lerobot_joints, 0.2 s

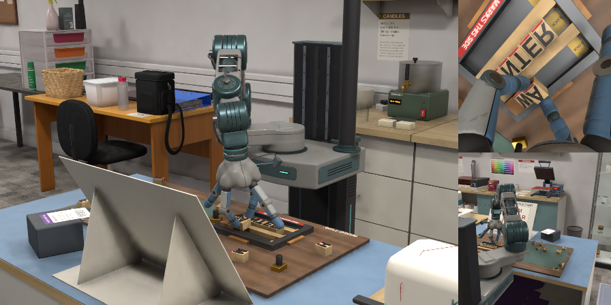R joints 33 -74 44 80 -11 61 49, 511 225 60, -12 1 -99, 99 0 -12, 29, tips 0 -23 158, 116 0 145, 0 25 158, -120 0 142. Torso joints 572. Base. Camera 1594 1189 585, -71 -66 -24, -68 73 -1
{"j1.pos": 33.0, "j2.pos": -73.5, "j3.pos": 43.7, "j4.pos": 80.2, "j5.pos": -10.5, "j6.pos": 60.5, "j7.pos": 49.3, "grip.pos": 18, "thumb_x.pos": 0.0, "thumb_y.pos": -23.0, "thumb_z.pos": 157.6, "index_x.pos": 116.1, "index_y.pos": 0.0, "index_z.pos": 145.0, "middle_x.pos": 0.0, "middle_y.pos": 25.1, "middle_z.pos": 157.6, "ring_x.pos": -119.8, "ring_y.pos": 0.0, "ring_z.pos": 142.0, "t1.pos": 572.0, "forward.pos": 0.0, "left.pos": 0.0, "turn_left.pos": 0.0}

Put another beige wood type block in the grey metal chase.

{"j1.pos": 33.1, "j2.pos": -73.6, "j3.pos": 44.1, "j4.pos": 80.4, "j5.pos": -10.4, "j6.pos": 59.8, "j7.pos": 49.0, "grip.pos": 9, "thumb_x.pos": 0.0, "thumb_y.pos": -21.1, "thumb_z.pos": 157.6, "index_x.pos": 116.0, "index_y.pos": 0.0, "index_z.pos": 145.0, "middle_x.pos": 0.0, "middle_y.pos": 22.1, "middle_z.pos": 157.2, "ring_x.pos": -120.3, "ring_y.pos": 0.0, "ring_z.pos": 141.8, "t1.pos": 572.0, "forward.pos": 0.0, "left.pos": 0.0, "turn_left.pos": 0.0}
